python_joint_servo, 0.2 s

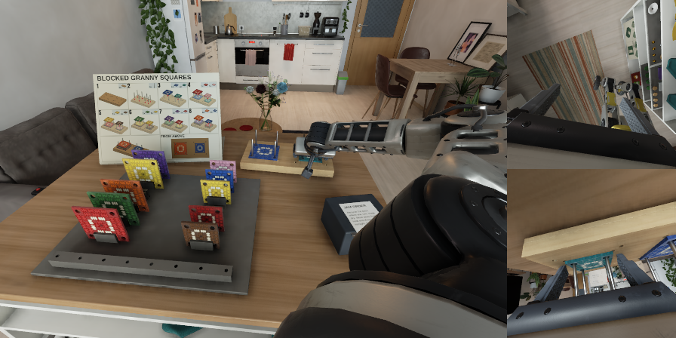R joints 107 101 -127 88 -142 48 78, 343 -728 44, 33 -65 -69, 89 45 0, 90. L joints 115 83 -84 127 -68 112 -132, 290 330 241, 0 0 -100, 0 -100 0, 110. Torso joints 405. Base. Head -53 34. Camera 93 -71 447, 49 -66 -56, -80 -60 0
right.servo_j([1.871, 1.764, -2.210, 1.528, -2.473, 0.845, 1.357])
right.gripper.move(0.090)
left.servo_j([2.003, 1.447, -1.468, 2.214, -1.190, 1.954, -2.296])
left.gripper.move(0.110)
torso.move(0.405)
base.move(0.000, 0.000, 0.000)
head.move(-0.932, 0.596)

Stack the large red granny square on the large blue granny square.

right.servo_j([1.876, 1.789, -2.151, 1.556, -2.452, 0.892, 1.297])
head.move(-0.930, 0.595)
